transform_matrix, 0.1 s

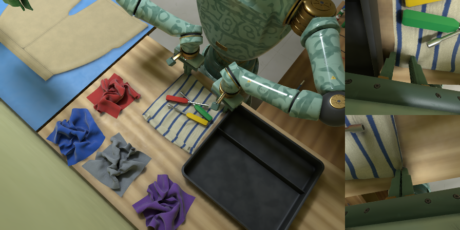R 345 -33 14, 0 2 -100, 0 -100 -2, 2. L 382 167 14, 0 0 -100, -19 -98 0, 29. Base. Camera 856 304 933, -32 -26 -91, -65 76 1
right matrix: 1.000 -0.003 0.000 0.345 -0.003 -1.000 0.016 -0.033 0.000 -0.016 -1.000 0.014; gripper: 0.002
left matrix: 0.983 -0.185 0.000 0.382 -0.185 -0.983 0.002 0.167 -0.001 -0.002 -1.000 0.014; gripper: 0.029
base: 0.000 0.000 0.000

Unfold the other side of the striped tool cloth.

right matrix: 1.000 -0.005 -0.003 0.345 -0.005 -1.000 0.015 -0.033 -0.003 -0.015 -1.000 0.012; gripper: 0.000
left matrix: 0.983 -0.185 -0.010 0.381 -0.185 -0.983 0.002 0.167 -0.010 0.000 -1.000 0.012; gripper: 0.026
